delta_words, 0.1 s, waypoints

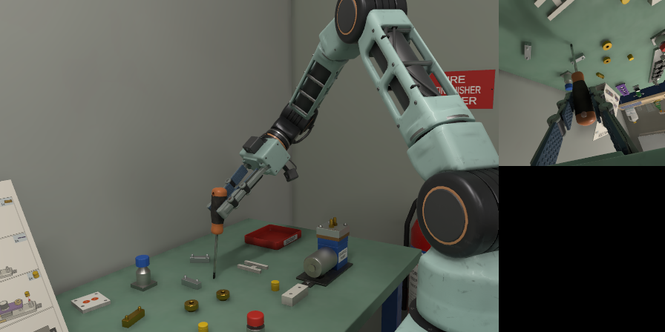R -65 239 935, -64 65 -41, 55 1 -84, 31. Base. Camera 402, 0 16 99, 100 2 0

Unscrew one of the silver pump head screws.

R left 1 down 8 tipaway 3 tipright 5 close 6 B500501500
